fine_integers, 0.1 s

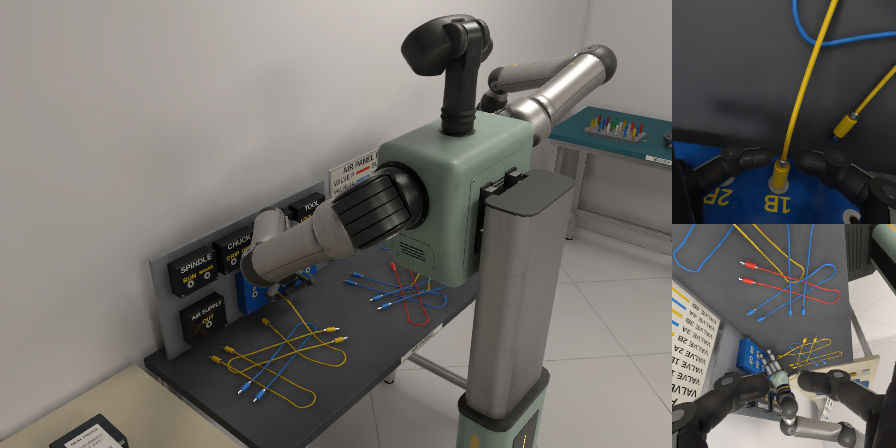R 347 -493 346, 18 55 -82, -95 32 0, 20, tips 0 -20 129, 23 99 132, 0 18 131, -23 103 129. L 583 8 57, 24 0 -97, -11 99 -2, 16, tips 0 18 129, 23 -100 132, 0 -16 130, -23 -91 138. Base. Camera -526 971 1077, 60 -65 -47, -74 -67 -2
34739,-49265,34606,-15234,21138,4848,2015,0,-1968,12872,2303,9888,13245,0,1818,13076,-2303,10268,12889,58342,783,5681,-1568,28900,-161,1621,0,1764,12873,2303,-9951,13191,0,-1627,13029,-2303,-9126,13850,0,0,0

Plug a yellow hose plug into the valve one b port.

34780,-49297,34574,-15231,21134,4854,2019,0,-1981,12835,2303,10366,12783,0,1850,13114,-2303,10275,12881,58246,601,6283,-1764,28866,-230,1697,0,1812,12874,2303,-10351,12791,0,-1654,13006,-2303,-10526,12650,17,1,-2
